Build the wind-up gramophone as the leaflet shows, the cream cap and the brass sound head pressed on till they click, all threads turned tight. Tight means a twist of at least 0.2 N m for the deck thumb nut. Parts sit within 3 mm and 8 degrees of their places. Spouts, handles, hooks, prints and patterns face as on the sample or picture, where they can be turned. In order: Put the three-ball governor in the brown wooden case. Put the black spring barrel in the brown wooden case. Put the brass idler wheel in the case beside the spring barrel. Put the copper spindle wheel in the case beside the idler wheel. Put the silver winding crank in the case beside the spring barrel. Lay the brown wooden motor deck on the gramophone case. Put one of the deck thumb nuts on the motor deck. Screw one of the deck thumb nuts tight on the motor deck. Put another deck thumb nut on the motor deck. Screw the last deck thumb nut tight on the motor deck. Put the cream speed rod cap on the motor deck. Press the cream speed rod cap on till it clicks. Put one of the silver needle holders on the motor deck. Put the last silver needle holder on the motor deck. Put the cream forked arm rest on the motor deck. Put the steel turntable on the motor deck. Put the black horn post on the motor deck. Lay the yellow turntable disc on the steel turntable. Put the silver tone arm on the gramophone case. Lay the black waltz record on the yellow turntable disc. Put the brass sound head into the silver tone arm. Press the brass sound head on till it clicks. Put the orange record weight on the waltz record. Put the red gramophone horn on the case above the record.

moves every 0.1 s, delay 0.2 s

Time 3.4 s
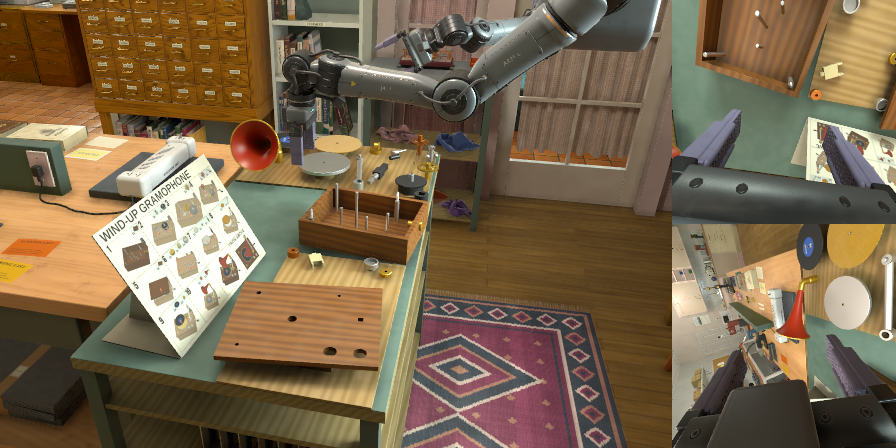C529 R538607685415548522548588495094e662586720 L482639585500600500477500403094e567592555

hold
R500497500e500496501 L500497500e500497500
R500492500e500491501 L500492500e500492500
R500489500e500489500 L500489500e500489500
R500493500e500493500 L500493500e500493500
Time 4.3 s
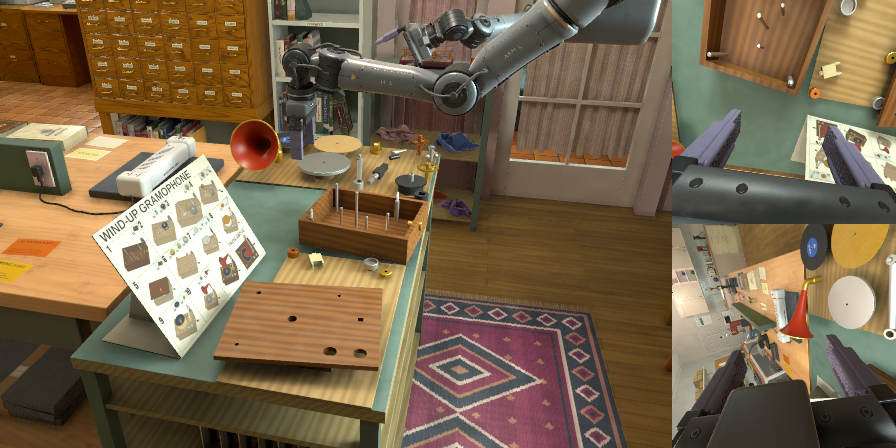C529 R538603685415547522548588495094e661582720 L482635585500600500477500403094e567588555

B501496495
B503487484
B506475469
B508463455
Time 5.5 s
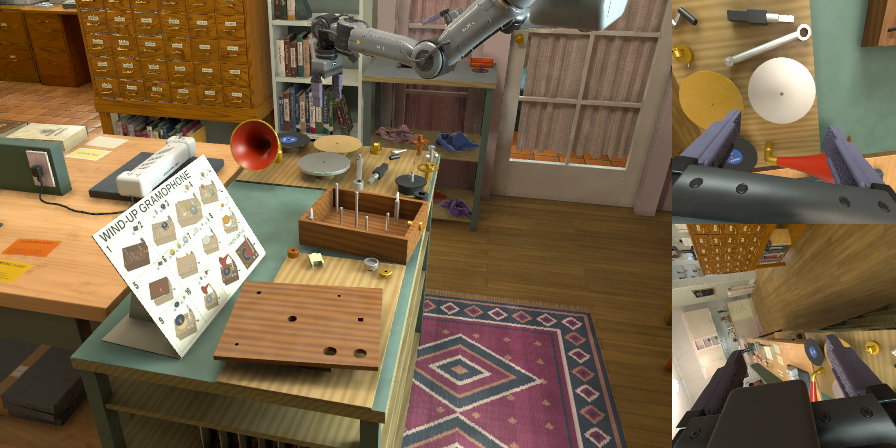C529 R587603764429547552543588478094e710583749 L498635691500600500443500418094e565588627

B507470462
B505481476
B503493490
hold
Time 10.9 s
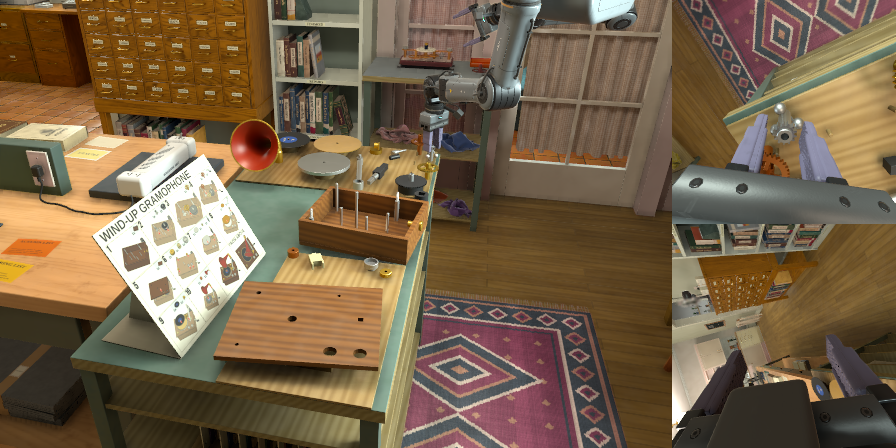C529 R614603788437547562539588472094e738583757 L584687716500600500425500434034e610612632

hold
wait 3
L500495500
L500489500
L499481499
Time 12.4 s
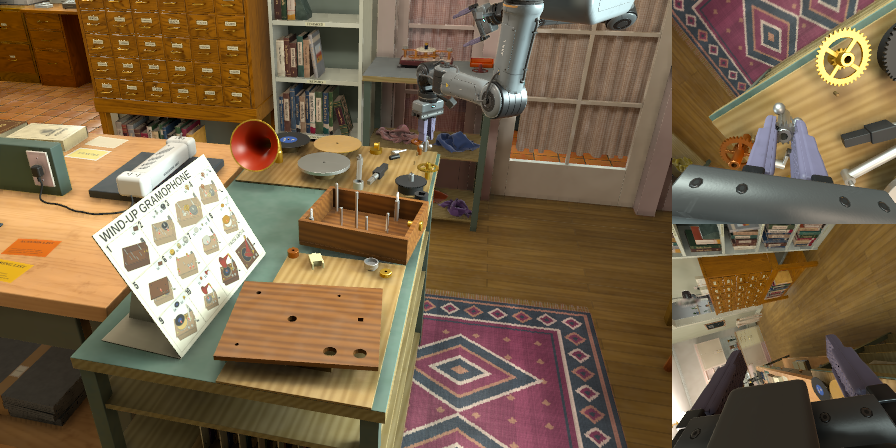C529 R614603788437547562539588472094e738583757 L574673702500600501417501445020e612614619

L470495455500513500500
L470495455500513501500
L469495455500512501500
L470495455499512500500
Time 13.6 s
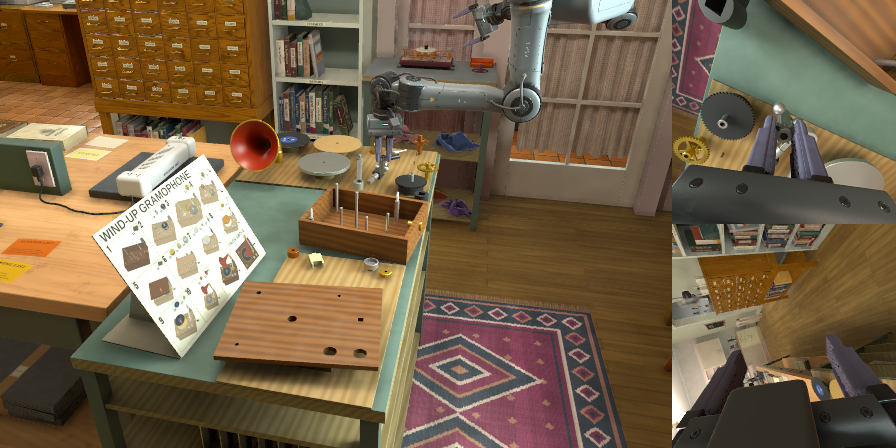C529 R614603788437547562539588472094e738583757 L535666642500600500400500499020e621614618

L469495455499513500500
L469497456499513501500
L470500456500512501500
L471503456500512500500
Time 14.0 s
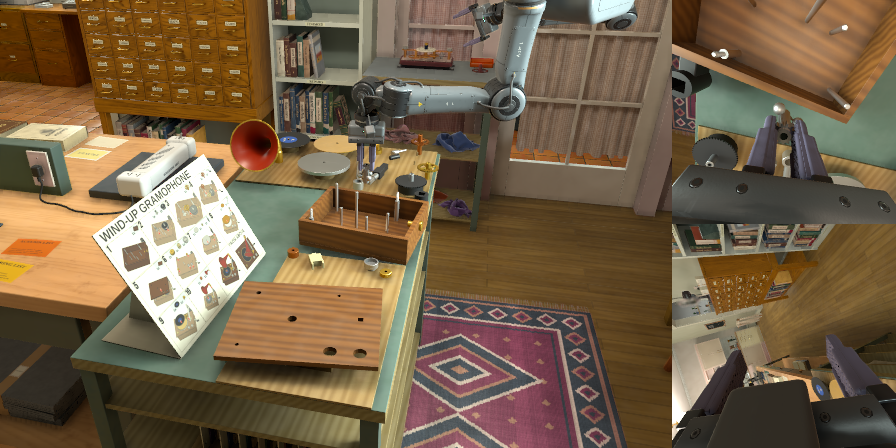C529 R614603788437547562539588472094e738583757 L521664622501600500402501518020e609614621

L472504459500511500500
L478504468500508501500
L486504480499505501500
L495503491499503500500
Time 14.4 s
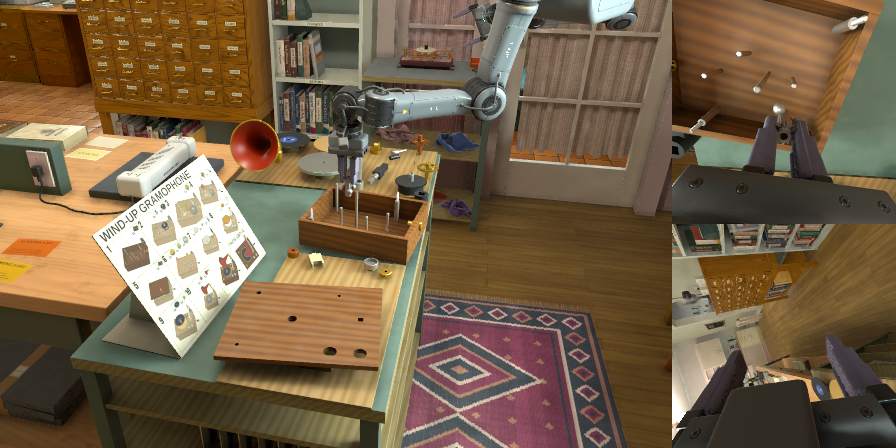C529 R614603788437547562539588472094e738583757 L509666603501600501407501536020e595612616

L499501497
hold
hold
L500502501500498500500
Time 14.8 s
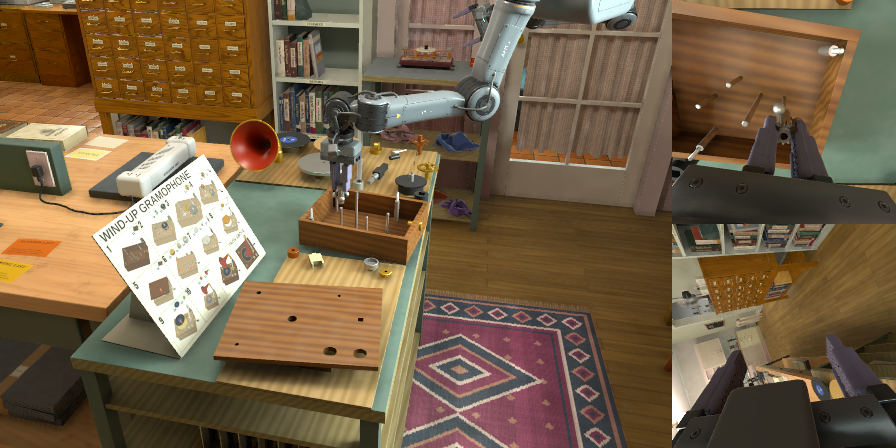C529 R614603788437547562539588472094e738583757 L505667597500600500409500540020e591611612

L500505501500495500500
L500507500500494500500
L500509500500495500500
L500508500500497500500
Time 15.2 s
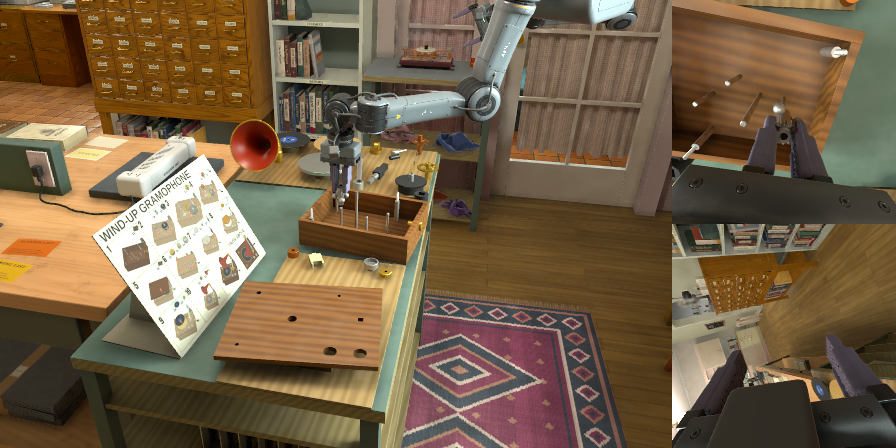C529 R614603788437547562539588472094e738583757 L505668597500600500407500536020e592611612

L500506500
L500504501
L500502501
hold
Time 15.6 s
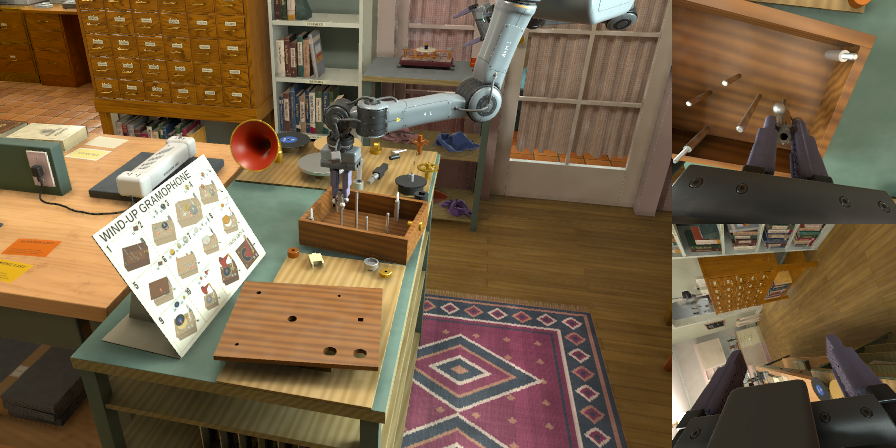C529 R614603788437547562539588472094e738583757 L505672597501600500405501533020e592611610

hold
hold
L500503500
L500507500
L500512500
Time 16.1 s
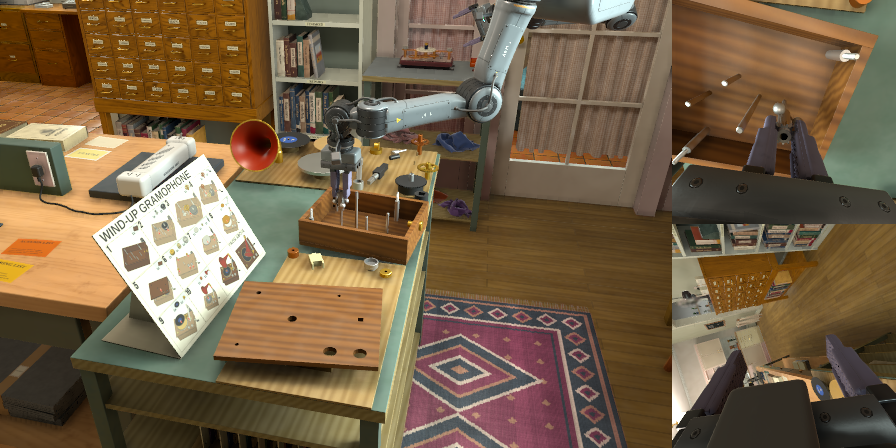C529 R614603788437547562539588472094e738583757 L505672597500600499405501533020e592611610

L500515501
L500518501
L500519501
L500516501
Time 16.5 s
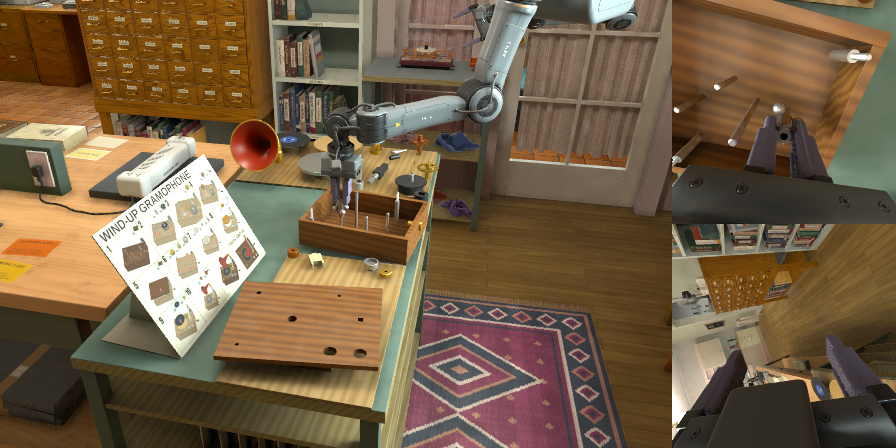C529 R614603788437547562539588472094e738583757 L505678597500600500405501533020e592611608

L500512500501499500500
L500507501
L500503501
L500502501
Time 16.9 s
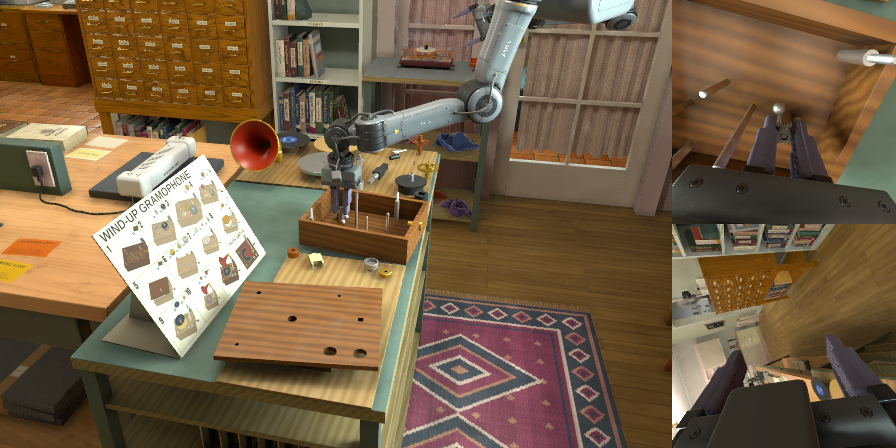C529 R614603788437547562539588472094e738583757 L505685597500600500405500532020e591611605

hold
hold
L500502501500500501513
hold
hold
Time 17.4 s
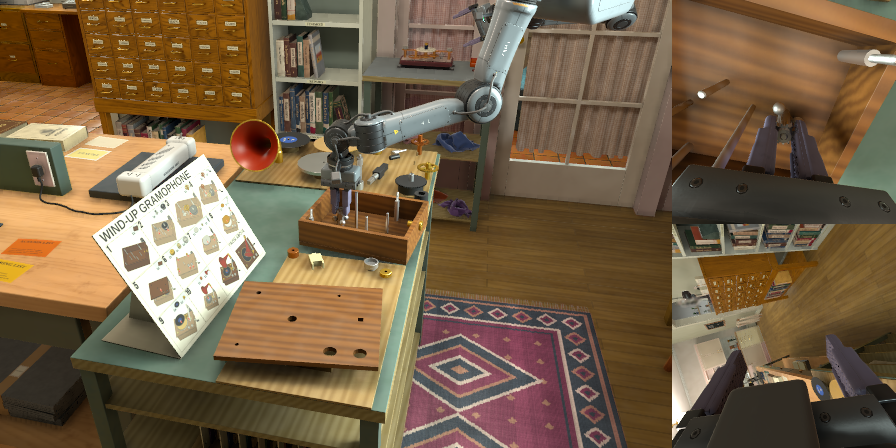C529 R614603788437547562539588472094e738583757 L505685597501600500405501532020e591610605

hold
hold
hold
L500497500
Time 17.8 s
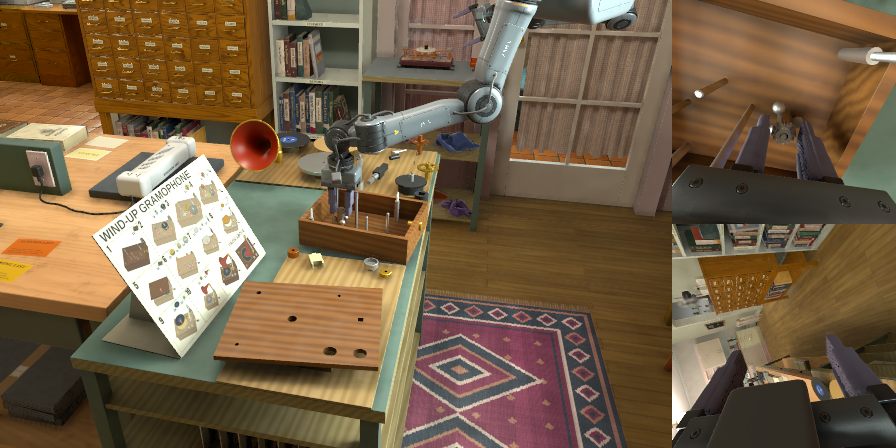C529 R614603788437547562539588472094e738583757 L505685597500600500405500532033e591611605

L500494500
L500487500
L500479500
L500472501
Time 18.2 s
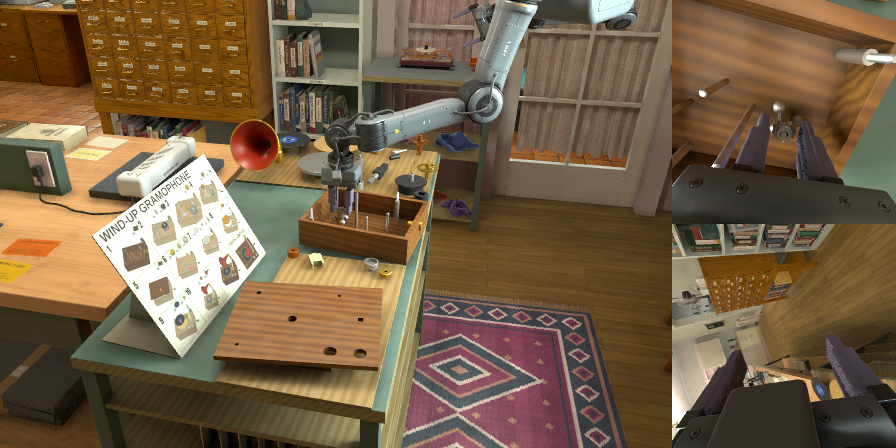C529 R614603788437547562539588472094e738583757 L505683597500600500405500532033e591611605

L501465501500499499500
L506465506500495499500
L512470514500489500500
L521482523500482500500
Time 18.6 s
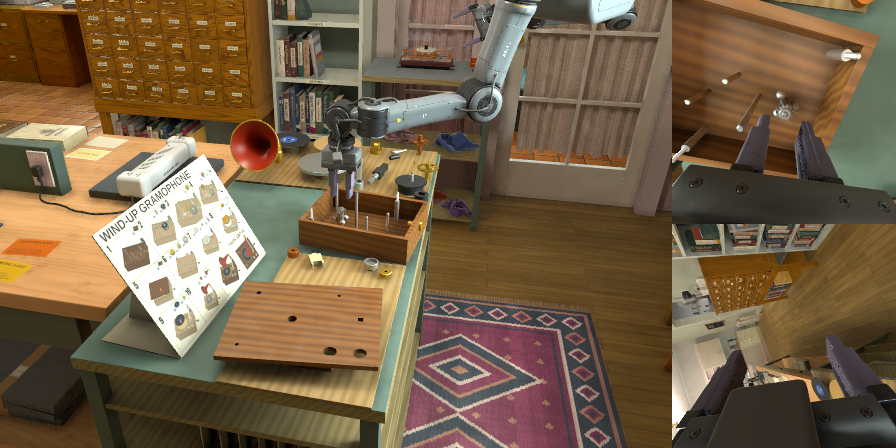C529 R614603788437547562539588472094e738583757 L505670598500600500405500530033e592611610

L528495530500477499500
L531504534500474499500
L532508535500472500500
L532508534500472500500
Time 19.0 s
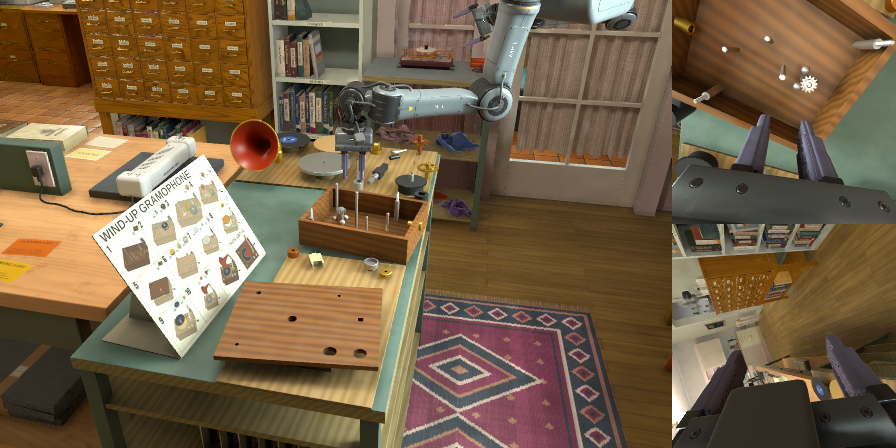C529 R614603788437547562539588472094e738583757 L515664609500600500400500502033e601613618

L532508534500473500500
L531508535501473500500
L531509535501473500500
L531509534500473499500
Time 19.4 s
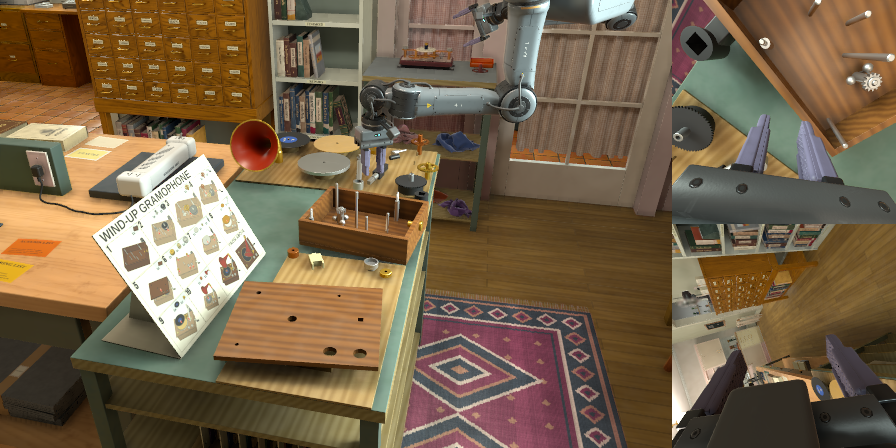C529 R614603788437547562539588472094e738583757 L529667624500600500408500461033e617614617

L531508534500472499500
L531507534500472500500
L531508534501473500500
L530508533501473500500
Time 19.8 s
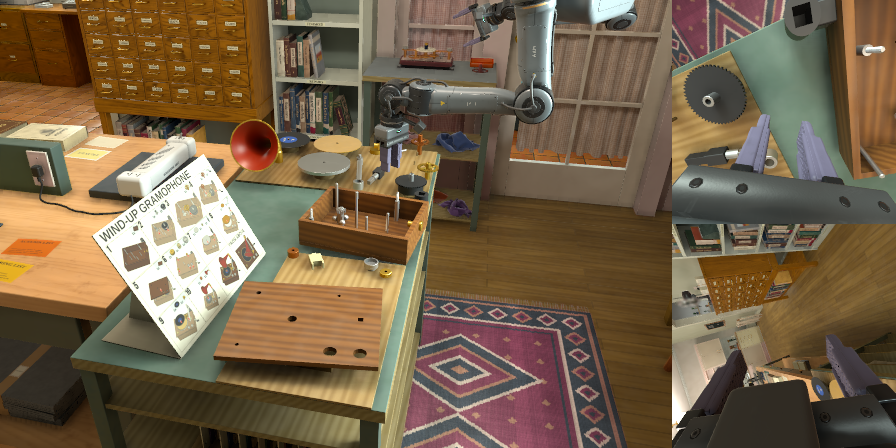C529 R614603788437547562539588472094e738583757 L543671639500600500432500426033e627613611

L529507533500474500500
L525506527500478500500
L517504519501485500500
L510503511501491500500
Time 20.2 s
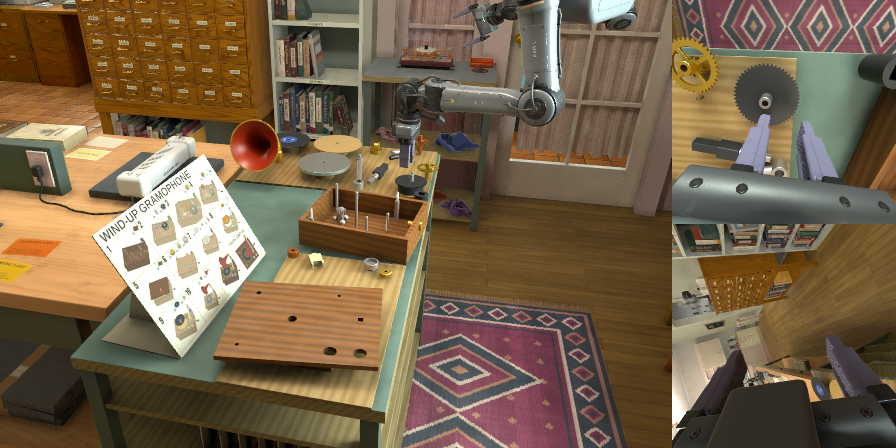C529 R614603788437547562539588472094e738583757 L556674654500600500466500406033e630612603

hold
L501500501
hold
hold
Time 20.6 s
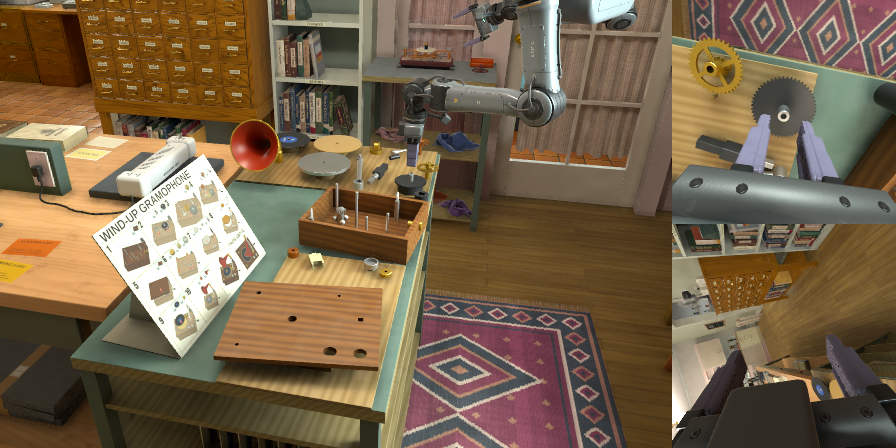C529 R614603788437547562539588472094e738583757 L559675658499600500477500403033e629611600

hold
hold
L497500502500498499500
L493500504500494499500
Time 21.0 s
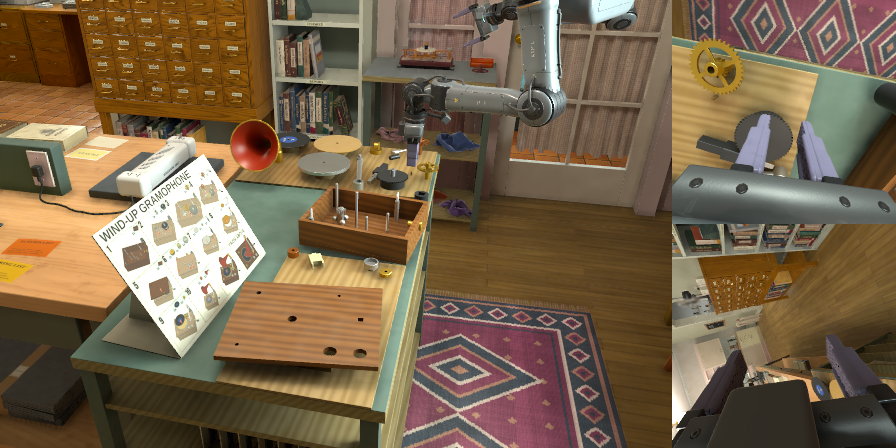C529 R614603788437547562539588472094e738583757 L560675658500600500477500403033e629611601

L488500508500489500500
L485500510499486500500
L483500511499484500500
L483499511500484500500
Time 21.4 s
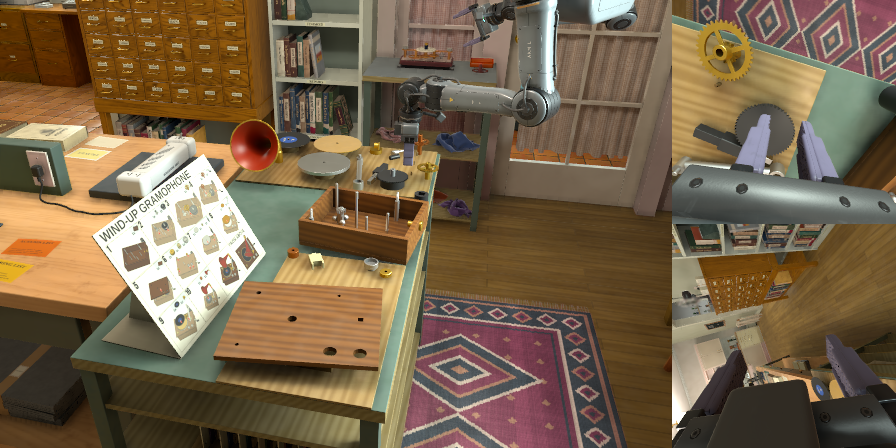C529 R614603788437547562539588472094e738583757 L556675660500600500489500401033e627612603

L488500509500488500500
L493500506500492500500
L497500502
L499500501
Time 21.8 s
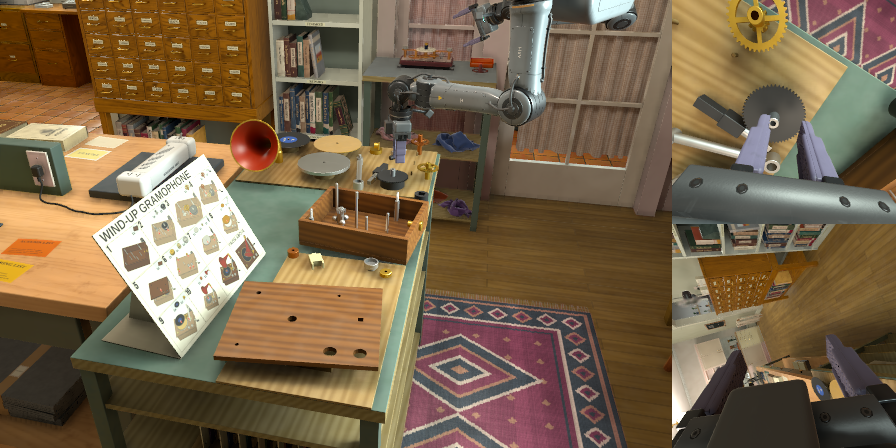C529 R614603788437547562539588472094e738583757 L550675664501600500509500400033e619614608

hold
L500500500
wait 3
L500500499
hold
hold
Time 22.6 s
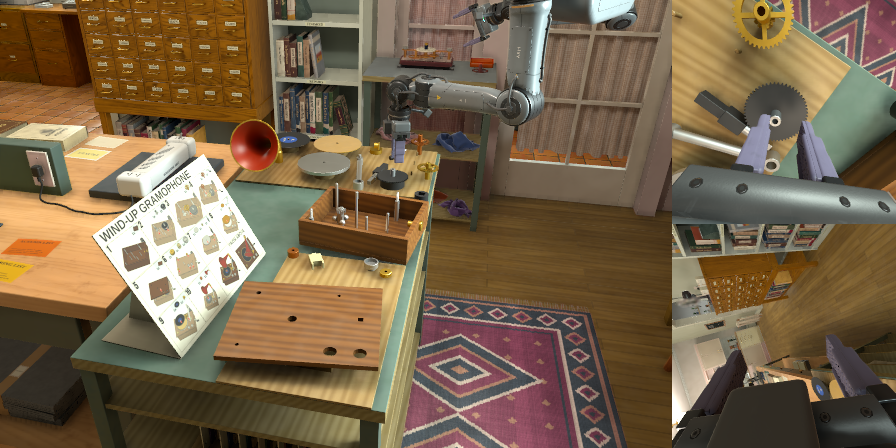C529 R614603788437547562539588472094e738583757 L549675665500600500511500401033e619614609

hold
L497501502
L495503505
L493508506
L494514505
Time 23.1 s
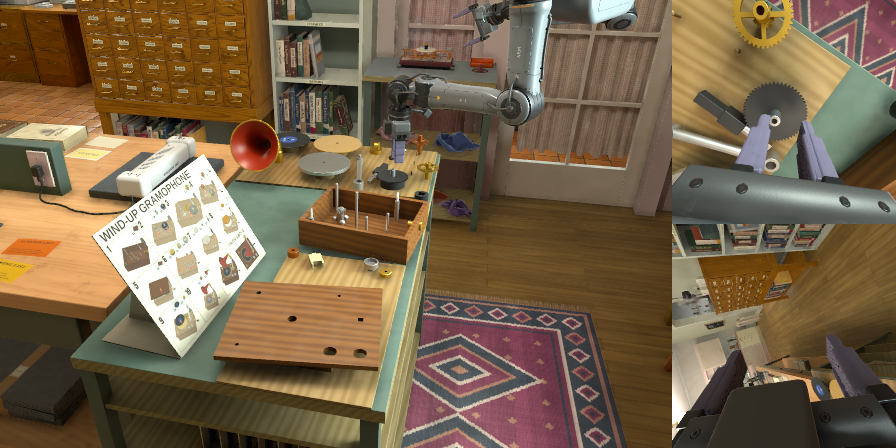C529 R614603788437547562539588472094e738583757 L549675665501600500511500401033e618614609

L496518503500499501500
L499520501
L500518500
L500513501
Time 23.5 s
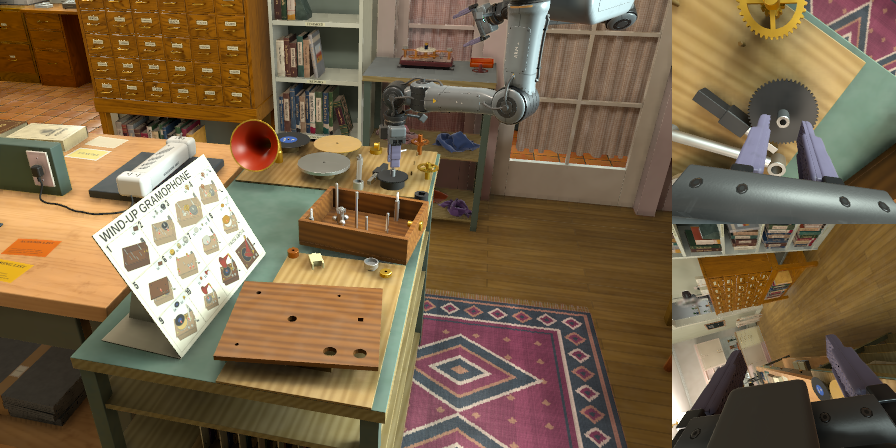C529 R614603788437547562539588472094e738583757 L546681667500600500511500401033e617614613

L500508500
L500505499
L500503499
hold
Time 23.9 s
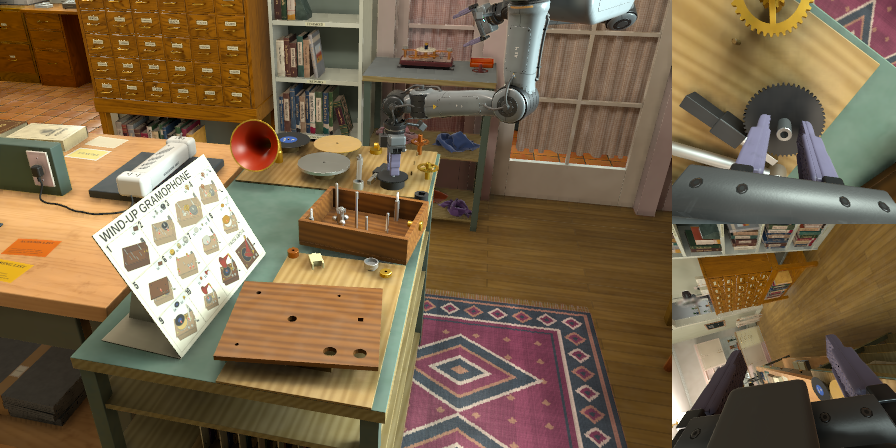C529 R614603788437547562539588472094e738583757 L546687667500600500512500401033e618614615

hold
L500500500500500500467
hold
hold
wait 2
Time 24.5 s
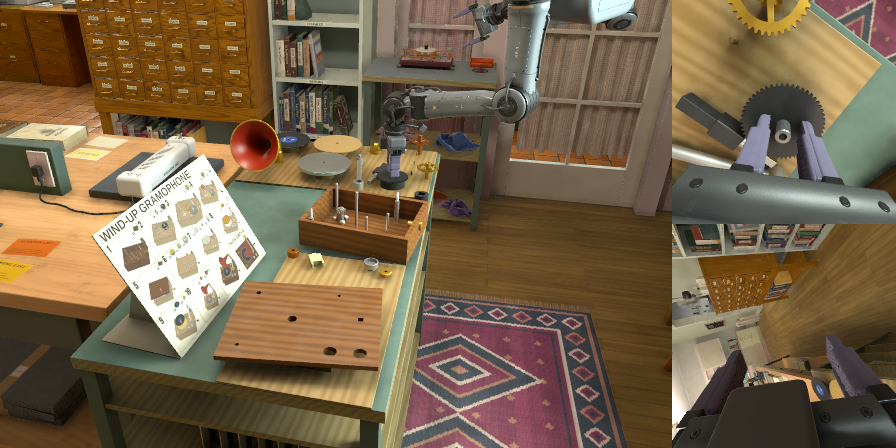C529 R614603788437547562539588472094e738583757 L546688667500600500512500401033e618614616

hold
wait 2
L500496500
L500490500
L499481500
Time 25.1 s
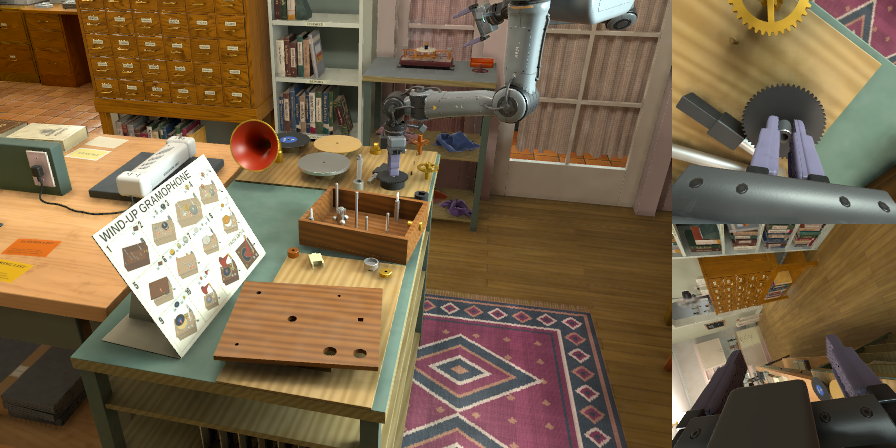C529 R614603788437547562539588472094e738583757 L546687667500600500512500401016e618614616

L499476498500499500500
L498473491500494500500
L497475482500489500500
L495479471500482500500
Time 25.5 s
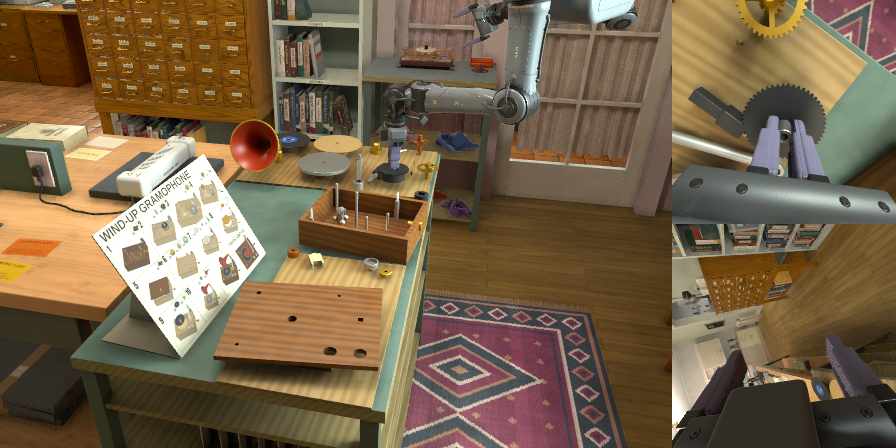C529 R614603788437547562539588472094e738583757 L546679666500600500513500401016e617614613

L494483463500476500500
L494484459500473500500
L494484458500473500500
L493484458500473500500
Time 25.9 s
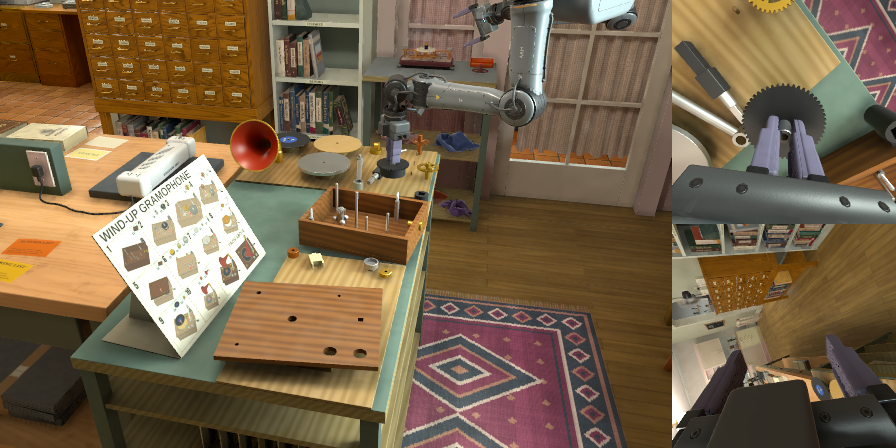C529 R614603788437547562539588472094e738583757 L544671652500600500542500409016e620613607

L493484458500473500500
L493484458500473500500e500498486
L494485457499473500500
L493485457499473500500
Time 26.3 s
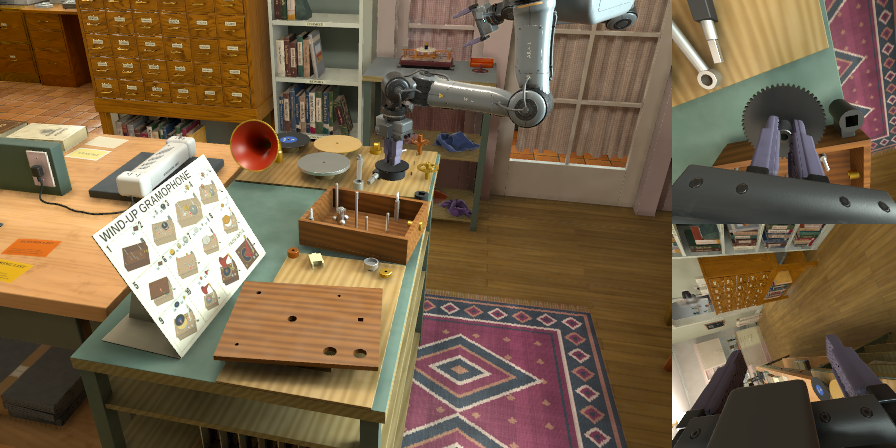C529 R614603788437547562539588472094e738583757 L542664634500600501575500434016e623613602

L493487458500474500500
L494491458500474500500
L494495458499473500500
L494498458499473500500
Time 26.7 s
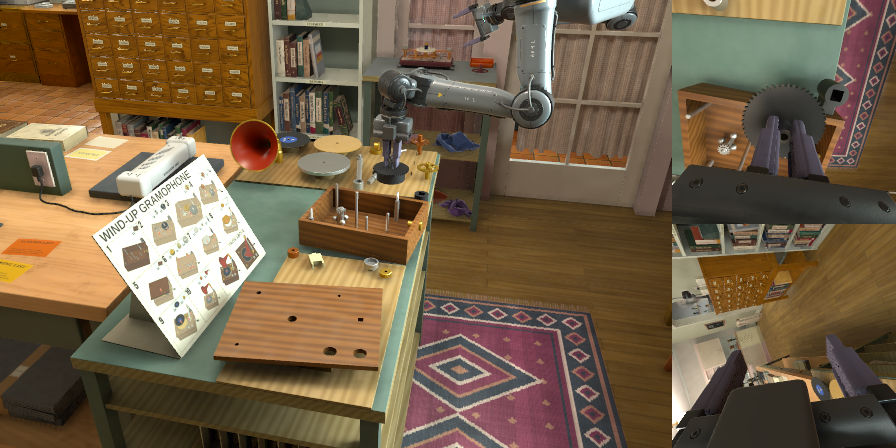C529 R614603788437547562539588472094e738583757 L539659615500600501595500470016e623612597

L493502459500474500500
L494510463500476500500
L495517468500480500500
L497518478500486500500
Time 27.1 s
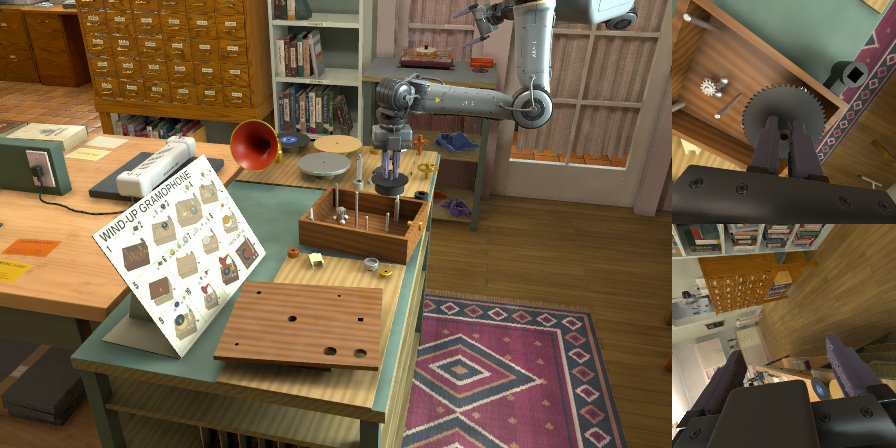C529 R614603788437547562539588472094e738583757 L537659597500600500599500510016e621612596

L498515488499492500500
L499508496499497500500
L500502499
hold
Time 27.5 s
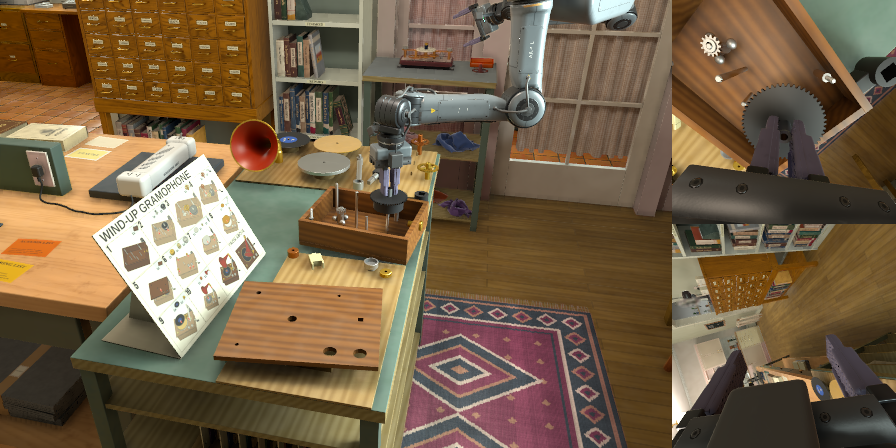C529 R614603788437547562539588472094e738583757 L536667589500600500596500529016e618613603

hold
hold
hold
L498498500
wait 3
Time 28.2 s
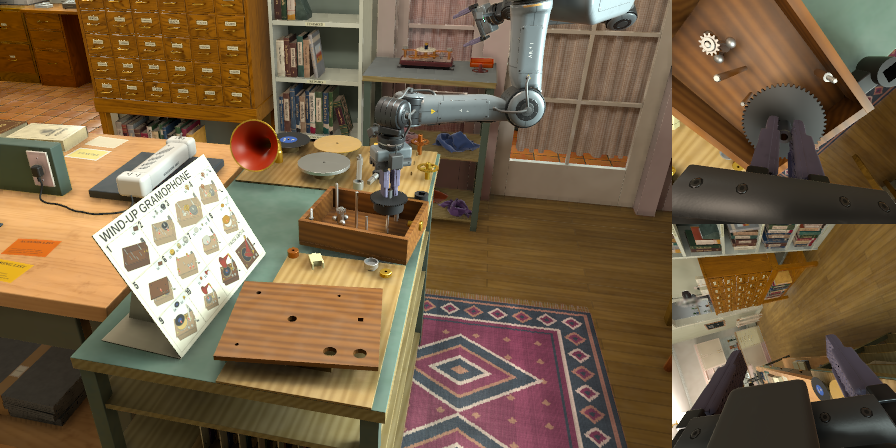C529 R614603788437547562539588472094e738583757 L536667588500600500596500528016e618613604

L500501500
L500504500
L500507500
L500509499
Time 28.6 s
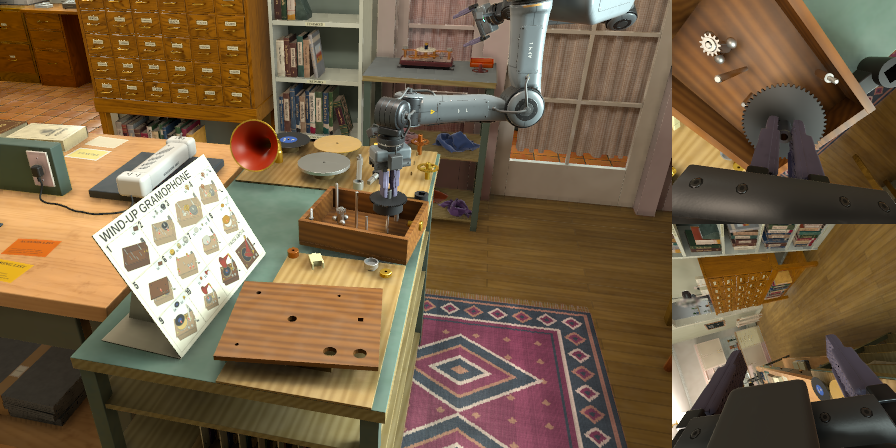C529 R614603788437547562539588472094e738583757 L536668589500600500596500528016e618613604

L500508499500499500500
L500505500
L500503499500500500500
L499502500
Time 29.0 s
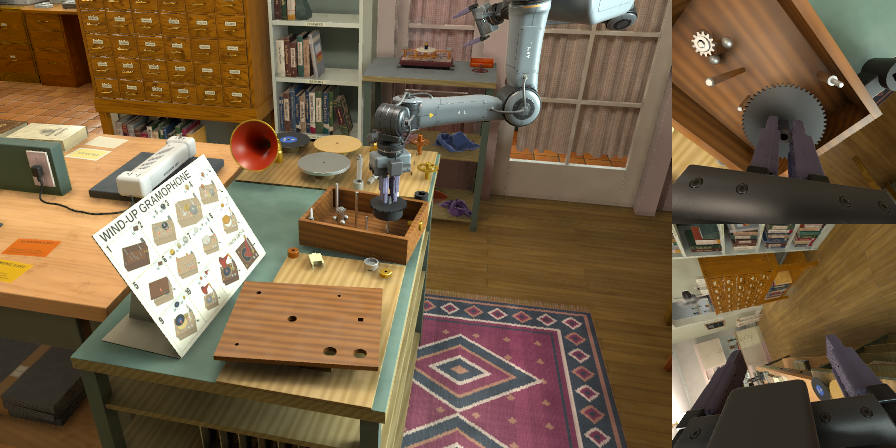C529 R614603788437547562539588472094e738583757 L536672589500600500596500529016e617614609

hold
hold
L500498499
hold
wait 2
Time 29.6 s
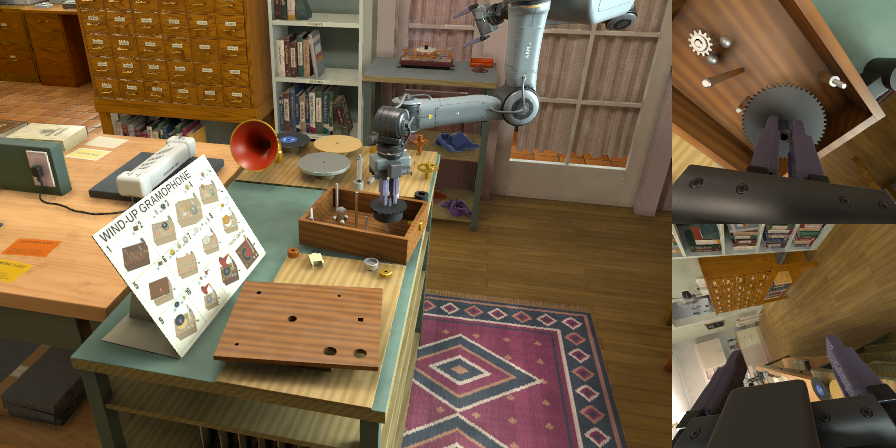C529 R614603788437547562539588472094e738583757 L536673588500600500596500529016e616614610

L500502500
L500505500
L500510500
L499515499
L499518499
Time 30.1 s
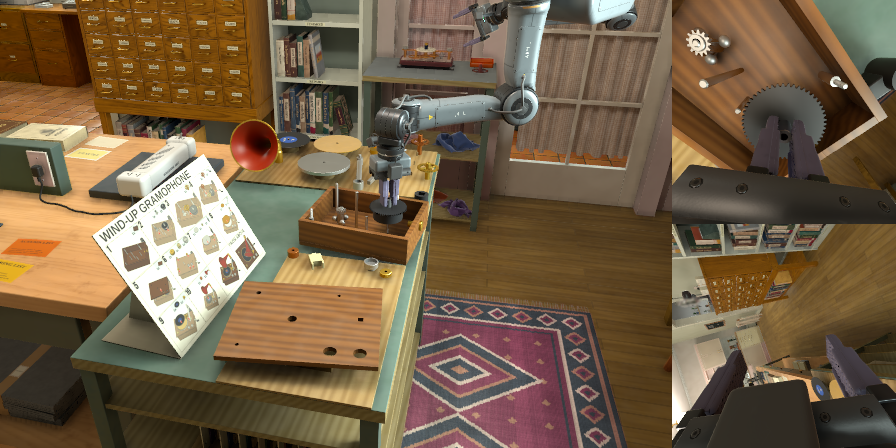C529 R614603788437547562539588472094e738583757 L536674588500600500596500529016e616614612

L500517499
L500514499
L500511499
L500506499
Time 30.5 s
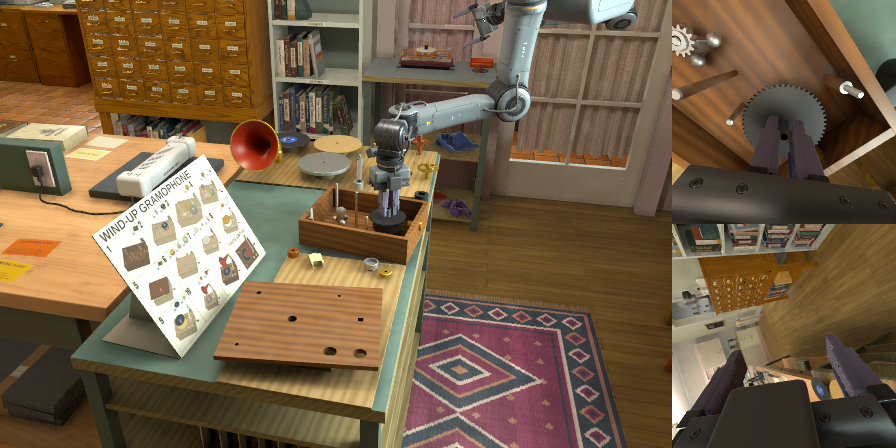C529 R614603788437547562539588472094e738583757 L536682589500600501596500529016e613614620

L500502499
L500502499
hold
hold
L500503499501500500513
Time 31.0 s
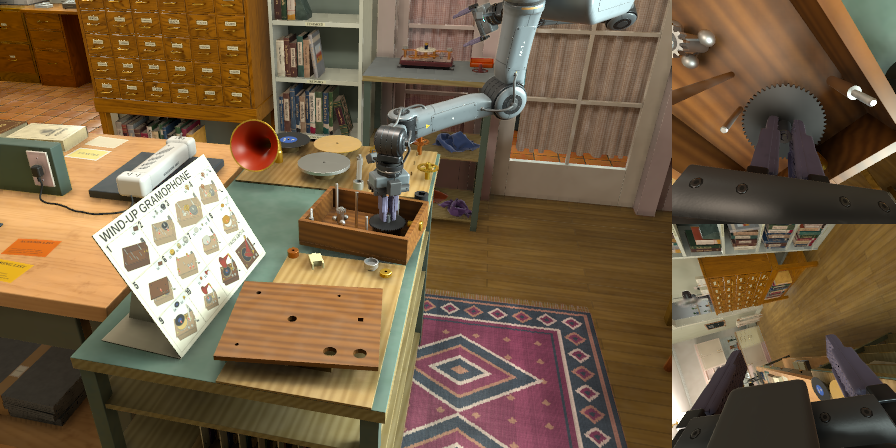C529 R614603788437547562539588472094e738583757 L536685589500600500596500529016e612614623

hold
hold
hold
hold
